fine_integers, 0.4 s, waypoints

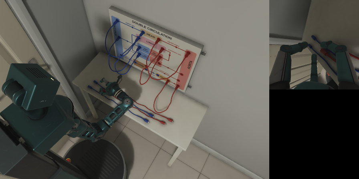R 433 188 61, 2 85 -52, -13 -51 -85, 43, tips 0 -29 153, 26 15 153, -26 15 153. Base. Camera 30 -455 1262, 37 33 -87, 64 -76 -2
43263,18805,6120,-21120,1494,603,4251,0,-2936,15276,2555,1475,15251,-2582,1491,15281,0,0,0

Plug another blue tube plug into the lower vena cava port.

43558,22618,5004,-21855,-237,20,4253,0,-2946,15275,2540,1520,15246,-2593,1493,15276,23,0,6
